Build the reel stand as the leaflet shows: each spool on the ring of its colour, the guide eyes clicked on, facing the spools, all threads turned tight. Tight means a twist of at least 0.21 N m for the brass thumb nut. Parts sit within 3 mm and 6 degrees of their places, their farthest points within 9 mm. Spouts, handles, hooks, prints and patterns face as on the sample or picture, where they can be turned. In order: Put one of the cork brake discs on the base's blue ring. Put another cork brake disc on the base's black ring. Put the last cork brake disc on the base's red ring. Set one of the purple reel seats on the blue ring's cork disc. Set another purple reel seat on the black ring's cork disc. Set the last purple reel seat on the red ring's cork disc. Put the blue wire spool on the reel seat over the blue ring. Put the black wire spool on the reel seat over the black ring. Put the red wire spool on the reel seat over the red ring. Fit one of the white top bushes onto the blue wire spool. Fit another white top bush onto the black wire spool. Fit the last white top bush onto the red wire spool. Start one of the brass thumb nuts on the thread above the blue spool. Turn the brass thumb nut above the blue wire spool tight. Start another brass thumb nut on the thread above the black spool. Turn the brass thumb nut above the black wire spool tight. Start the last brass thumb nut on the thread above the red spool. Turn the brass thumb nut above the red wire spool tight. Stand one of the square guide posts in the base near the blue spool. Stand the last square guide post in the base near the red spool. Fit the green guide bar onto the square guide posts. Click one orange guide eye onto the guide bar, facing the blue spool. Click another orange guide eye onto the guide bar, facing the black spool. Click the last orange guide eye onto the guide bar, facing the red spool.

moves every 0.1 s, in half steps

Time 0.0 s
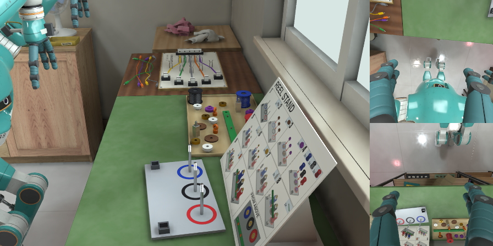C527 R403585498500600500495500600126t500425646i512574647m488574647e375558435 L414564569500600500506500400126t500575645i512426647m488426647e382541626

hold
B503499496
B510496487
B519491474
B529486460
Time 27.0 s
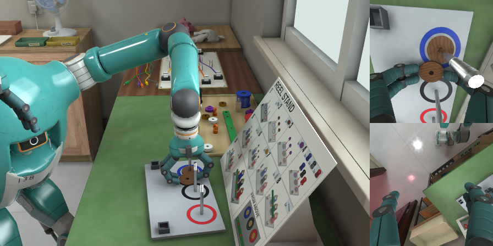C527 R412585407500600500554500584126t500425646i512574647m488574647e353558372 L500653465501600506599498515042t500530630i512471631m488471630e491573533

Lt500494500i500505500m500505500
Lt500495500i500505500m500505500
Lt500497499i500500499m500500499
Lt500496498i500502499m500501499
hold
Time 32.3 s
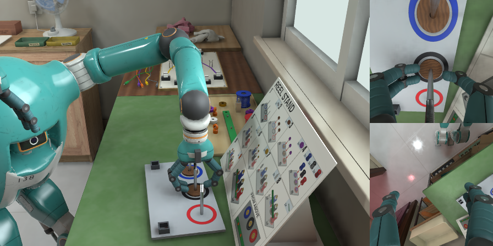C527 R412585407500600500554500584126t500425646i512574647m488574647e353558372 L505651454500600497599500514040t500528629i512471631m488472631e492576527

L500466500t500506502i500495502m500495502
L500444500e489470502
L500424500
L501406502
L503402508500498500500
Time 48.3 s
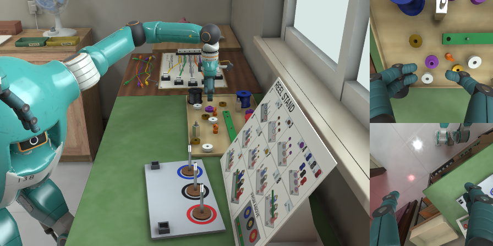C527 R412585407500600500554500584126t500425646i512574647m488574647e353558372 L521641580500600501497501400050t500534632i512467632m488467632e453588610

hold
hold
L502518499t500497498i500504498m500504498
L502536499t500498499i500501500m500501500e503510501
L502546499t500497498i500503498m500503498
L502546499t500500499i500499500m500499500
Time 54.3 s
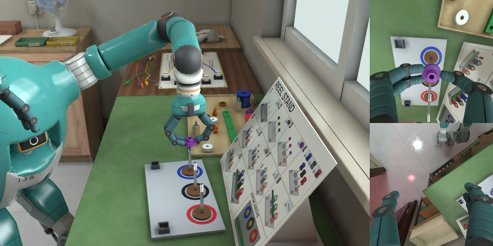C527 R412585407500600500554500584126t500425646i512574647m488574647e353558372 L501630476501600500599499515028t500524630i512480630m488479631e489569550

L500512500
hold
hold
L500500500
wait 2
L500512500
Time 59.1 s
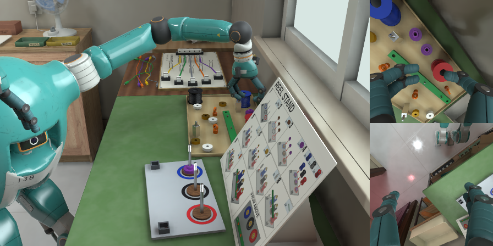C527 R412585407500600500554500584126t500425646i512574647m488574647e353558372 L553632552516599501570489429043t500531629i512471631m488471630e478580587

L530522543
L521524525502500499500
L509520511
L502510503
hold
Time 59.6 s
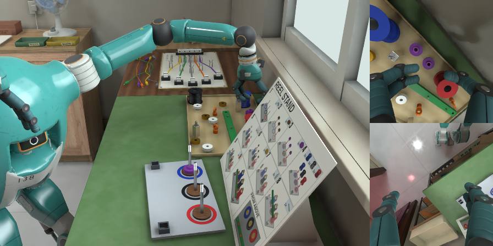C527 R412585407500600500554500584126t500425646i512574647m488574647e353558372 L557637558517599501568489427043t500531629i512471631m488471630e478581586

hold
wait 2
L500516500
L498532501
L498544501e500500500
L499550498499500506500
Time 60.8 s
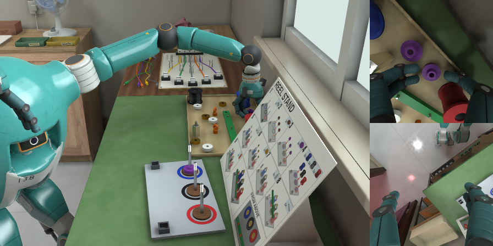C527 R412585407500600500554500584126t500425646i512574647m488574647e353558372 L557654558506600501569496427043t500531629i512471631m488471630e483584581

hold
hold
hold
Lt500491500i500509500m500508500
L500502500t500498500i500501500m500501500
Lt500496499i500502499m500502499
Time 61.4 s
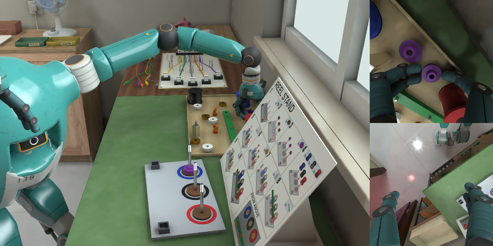C527 R412585407500600500554500584126t500425646i512574647m488574647e353558372 L557655558506600501569496427035t500527630i512475631m488474630e483584580

Lt500498500i500505500m500505500
Li500505500m500505500
Lt500497500i500505500
Lt500499500i500504500m500504500
Lt500500499i500501499m500501500
Lt500498498i500502498m500502499
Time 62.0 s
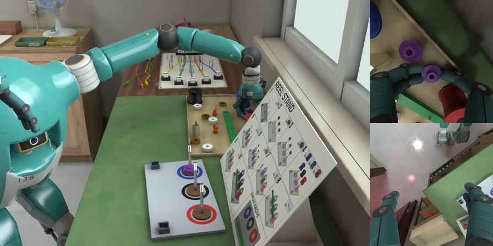C527 R412585407500600500554500584126t500425646i512574647m488574647e353558372 L557655558506600501569496427029t500525630i512479631m488479631e483585580

Lt500496498i500502498
L500498500t500495499i500504499m500503499
L500486500501500494500t500495499
L498472501500500488500m500504499
L498450501500500486500
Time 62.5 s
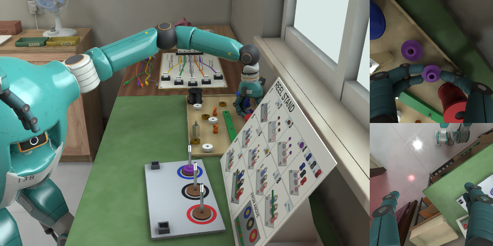C527 R412585407500600500554500584126t500425646i512574647m488574647e353558372 L557652558510599501568494427028t500524629i512479631m488479631e481584583

L497432499500500486500
L494416490501500490500
L488412477
L478430455500494500500
L468454435499488503500
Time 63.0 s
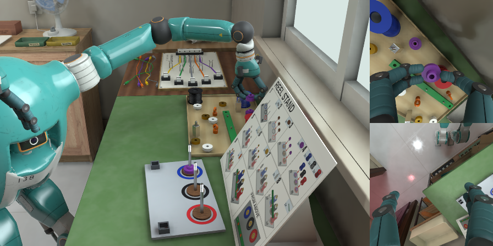C527 R412585407500600500554500584126t500425646i512574647m488574647e353558372 L554631553518598501569489429028t500524629i512479631m488479631e478580586

L462472422498478504500
L459486417498470504500e511484476
L456492412498470504500e514480470
L453494407498474504500
L453498407498476504500
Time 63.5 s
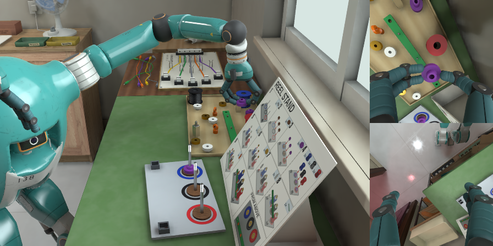C527 R412585407500600500554500584126t500425646i512574647m488574647e353558372 L543627530515599504584489447028t500524629i512479631m488479631e481576580

L454498406498474504500
L454498406498474504500
L453498407498476504500
L453496407498476504500e517482442
L453496407498474504500e516480435
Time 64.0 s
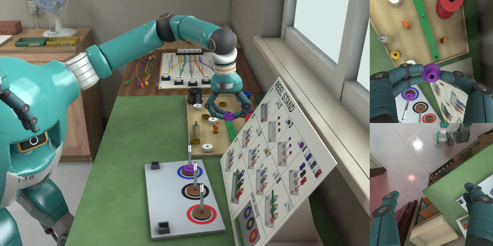C527 R412585407500600500554500584126t500425646i512574647m488574647e353558372 L530626504511599505594491468028t500524629i512479631m488479631e487572566

L454496406497474502500e513482435
L456496407497476502500e511484431
L453496407498476504500
L453496407498474504500
L454496406497474502500
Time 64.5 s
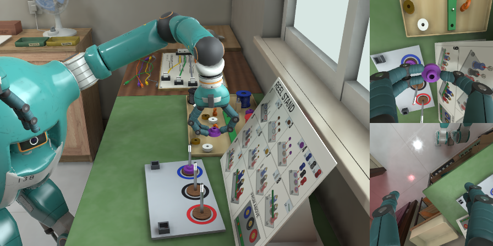C527 R412585407500600500554500584126t500425646i512574647m488574647e353558372 L517625478507600506599493492028t500524629i512479631m488479631e489568546

L456498407497474502500
L460500419498474504500
L466502432498474504500
L472510444497484502500e494498449
L477518456e494500461
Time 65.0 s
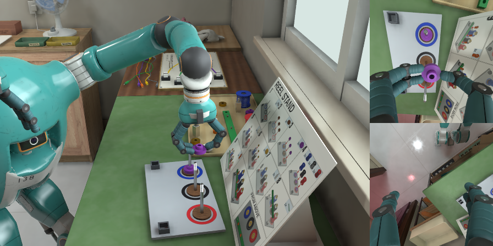C527 R412585407500600500554500584126t500425646i512574647m488574647e353558372 L507626457504600505599496514028t500524629i512479631m488479631e488567527

L486520474
L496516490m500505498
L503510501
L501504502
hold
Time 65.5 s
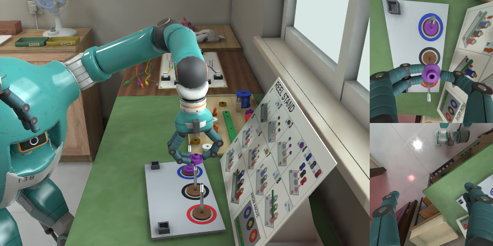C527 R412585407500600500554500584126t500425646i512574647m488574647e353558372 L505629454504600504599496514028t500524629i512479631m488479631e488568524

hold
hold
L498504501499498498500
L497510499
L498514501501500497500
L500512500
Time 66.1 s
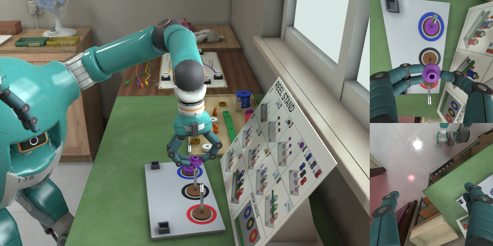C527 R412585407500600500554500584126t500425646i512574647m488574647e353558372 L505631454505600504599494515028t500524629i512479631m488479631e489569525

L500506500
hold
hold
L500500500
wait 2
L500512500
L500526500
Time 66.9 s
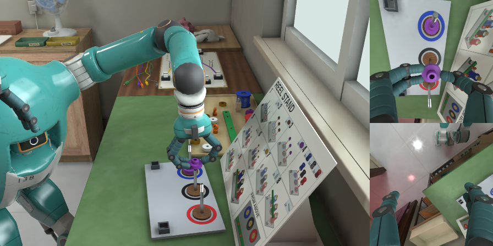C527 R412585407500600500554500584126t500425646i512574647m488574647e353558372 L505634454505600504599494515028t500524629i512479631m488479631e489569525

L500546500
L500558500
L500562500
L500560500
L500546500
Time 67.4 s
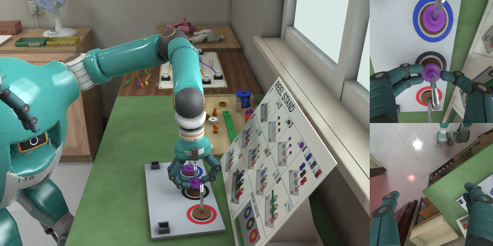C527 R412585407500600500554500584126t500425646i512574647m488574647e353558372 L505649454505600505599494515028t500524629i512479631m488479631e491576524

L503528501
L500512500
L500504500
hold
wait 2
L500498500t500498500i500502500m500503499
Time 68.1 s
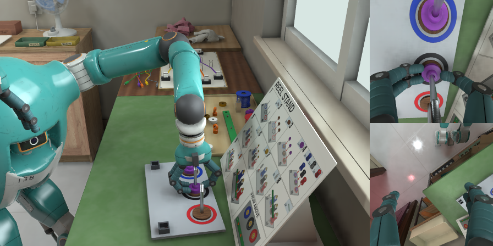C527 R412585407500600500554500584126t500425646i512574647m488574647e353558372 L505652454505600504599494515028t500524629i512479631m488479631e492578524

L500496500t500499500i500501500m500501500
L500496500t500502500i500498500m500498500
L500492500t500503500i500497500m500497500
L500482500t500504500i500495500m500495500
L500468500t500506500i500493500m500493500
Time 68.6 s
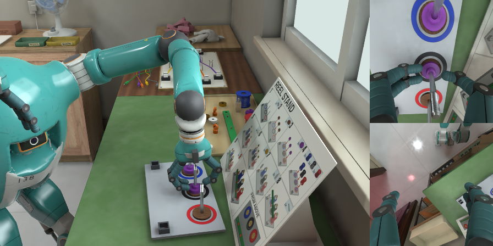C527 R412585407500600500554500584126t500425646i512574647m488574647e353558372 L505648454505600504599494515035t500527630i512476631m488475631e491577524

L500448500t500504500e491472501
L500428500
L498410501
L502404506500498500500
L515422531498494501500
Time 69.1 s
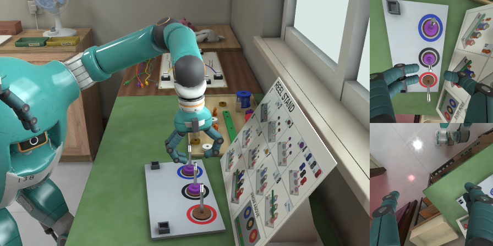C527 R412585407500600500554500584126t500425646i512574647m488574647e353558372 L505629454505600504599494515043t500531630i512471631m488471631e488568525

L529448560498488501500
L537476581500480500500
L542496592500474500500e502498577
L544508595498474501500e501504580
L544508595498474501500e498510579
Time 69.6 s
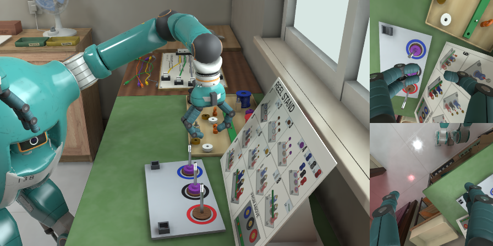C527 R412585407501600500554500584126t500425646i512574647m488574647e353558372 L516623478504600503593495536043t500531630i512471631m488471631e489566545

L545510597498474501500e496514576
L545510597500476500500e493514571
L544508595500476500500e490514566
L544508595498476501500e487516562
L544510595498476501500e486514556
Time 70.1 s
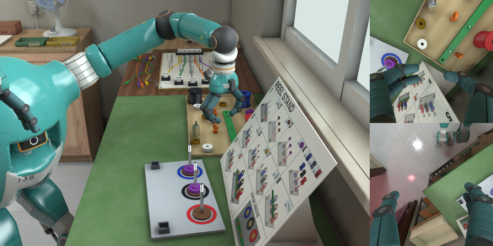C527 R412585407500600500554500584126t500425646i512574647m488574647e353558372 L528625505502600502582497557043t500531630i512471631m488471631e486570564

L545510597500474500500
L545508597500474500500
L544508595500476500500
L544508595500476500500
L544508595498476501500
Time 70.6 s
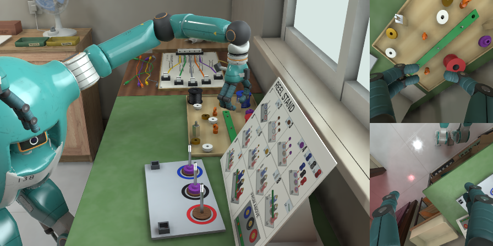C527 R412585407500600500554500584126t500425646i512574647m488574647e353558372 L540628532501600502567498575043t500531630i512471631m488471631e482575577

L544508595498476501500
L544508595500476500500
L544510595500476500500
L543510591500474500500
L538508582500472500500
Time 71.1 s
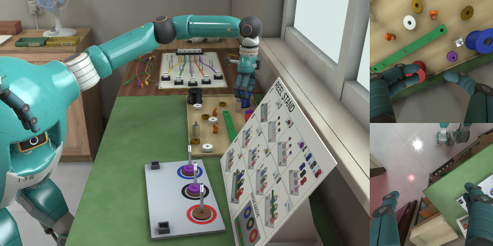C527 R412585407500600500554500584126t500425646i512574647m488574647e353558372 L552630557500600501547499588043t500531630i512471631m488471631e481578581

L533510571500472500500e507500489
L530516562500482500500
L526520552
L517522534
L507518515
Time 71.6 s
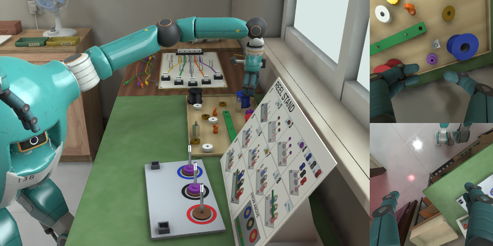C527 R412585407500600500554500584126t500425646i512574647m488574647e353558372 L558635571499600500537500593043t500531630i512471631m488471631e484580577

L502510503
hold
hold
L500500500
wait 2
L500518500
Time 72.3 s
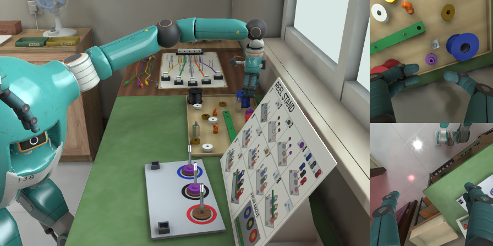C527 R412585407500600500554500584126t500425646i512574647m488574647e353558372 L558636571500600501537500593043t500531630i512471631m488471631e484581577

L500538500
L498548501500498500500
L498552501
L500552500
L501548497
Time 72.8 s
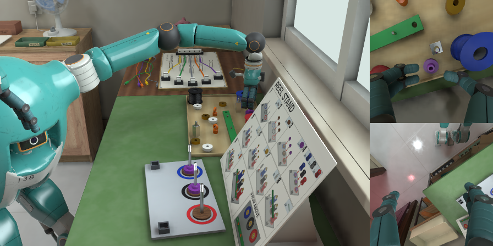C527 R412585407500600500554500584126t500425646i512574647m488574647e353558372 L558648571500600501536499593043t500531630i512471631m488471631e484584579

L501540497
L500530500
L498516501
hold
hold
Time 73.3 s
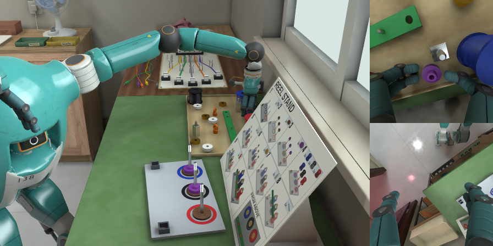C527 R412585407500600500554500584126t500425646i512574647m488574647e353558372 L558655571500600501537499593043t500531630i512471631m488471631e484586579

hold
Lt500493500i500505500m500505500
L502502499t500492500i500511500m500511500
Li500506500m500507500
Li500506500m500506500
Lt500502499i500501499m500501499
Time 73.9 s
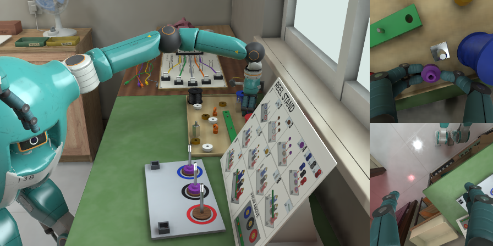C527 R412585407500600500554500584126t500425646i512574647m488574647e353558372 L558655571500600501537499593030t500525630i512478631m488477631e485586579

Lt500500498i500502498m500502498
Lt500498498i500503498m500503498
hold
Lt500495498i500503499m500504499
hold
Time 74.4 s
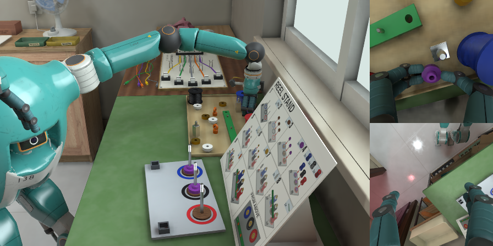C527 R412585407500600500554500584126t500425646i512574647m488574647e353558372 L558655571500600501537499593029t500525629i512479630m488479630e485586579

L500498500t500495499i500503500
L500486500i500504499
L500470500m500504499
L498448501
L499428498
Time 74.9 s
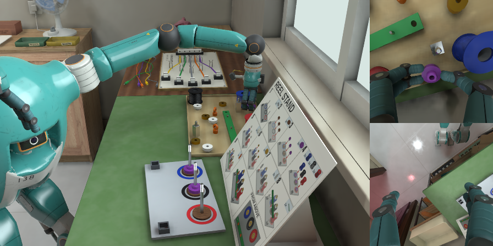C527 R412585407500600500554500584126t500425646i512574647m488574647e353558372 L558646571500600501537499593029t500525629i512479631m488479630e484584579

L494412487t500497499i500502499m500503499
L487408473500502500500
L476426447500510500500i500503499e488470503
L465448423500520500500t500496498m500504499
L458468411501524502500
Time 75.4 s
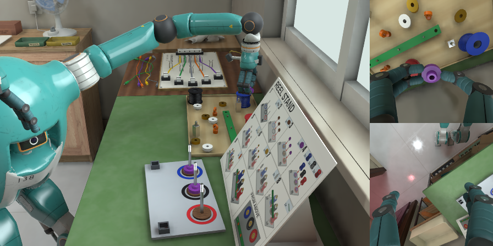C527 R412585407500600500554500584126t500425646i512574647m488574647e353558372 L552627557501600501546499589029t500525629i512479631m488479631e481577580

L456480405501524502500
L457486402500522500500
L455488403498522501500
L455488403498522501500
L455490403498522501500e509482473
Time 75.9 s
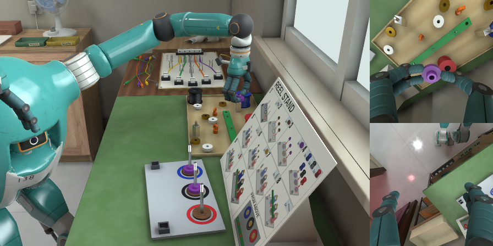C527 R412585407500600500554500584126t500425646i512574647m488574647e353558372 L540623531501600501564499577029t500525629i512479631m488479631e482575578

L457490402498522501500
L457488402500522500500
L457492402501522502500
L460494403499522503500
L462496399498520501500e515482441
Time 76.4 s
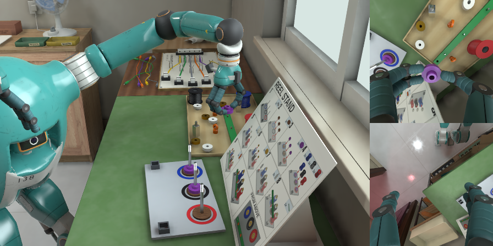C527 R412585407500600500554500584126t500425646i512574647m488574647e353558372 L528621504500600501578500562029t500525629i512479631m488479631e486571566

L465498397499522498500e511480436
L468500397499522498500
L471504398499522498500
L472506399499522498500
L471506398500522500500
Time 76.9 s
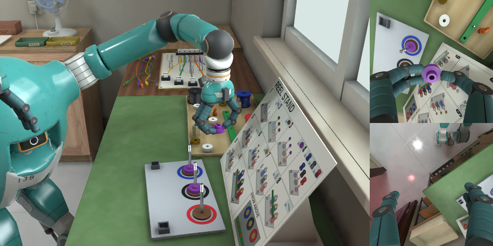C527 R412585407500600500554500584126t500425646i512574647m488574647e353558372 L520622475501600501590498545029t500525629i512479631m488479631e489567546

L472506397500520500500
L471506395499520498500e494498409
L472506397499522498500e488498406
L473506398499522498500
L473508401499526498500
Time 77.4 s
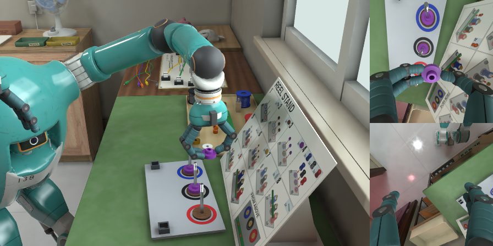C527 R412585407500600500554500584126t500425646i512574647m488574647e353558372 L512624447502600500597498525029t500525629i512479631m488479631e487568520

L475510409499526498500
L481516425499516498500
L486522445499506498500
L492524469
L496518490
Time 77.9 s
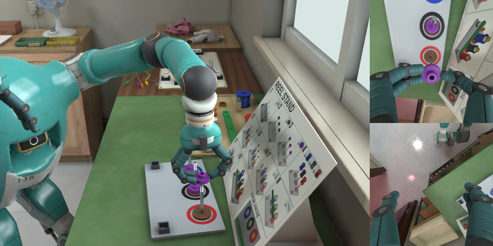C527 R412585407500600500554500584126t500425646i512574647m488574647e353558372 L508629431503600500599497515029t500525629i512479631m488479631e482573502

L500510500
hold
hold
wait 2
L500502500499500498500
L498506501
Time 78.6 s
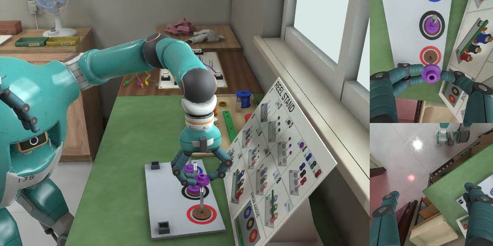C527 R412585407500600500554500584126t500425646i512574647m488574647e353558372 L508630432503600499599497515029t500525629i512479631m488479631e483573503

L500508500499500498500
L501510502
L501510502
L500508500
hold
